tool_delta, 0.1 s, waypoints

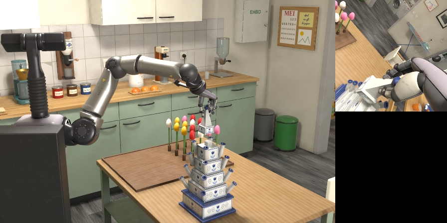R 151 442 1456, 0 100 0, 86 0 51, 13, tips 13 23 105, 20 49 106, 6 50 106, -8 36 47. Base. Camera 833, 0 28 96, 100 1 0

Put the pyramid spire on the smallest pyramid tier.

R465484497501500500487t502515496i499493498m499493497r500500501 B500500501
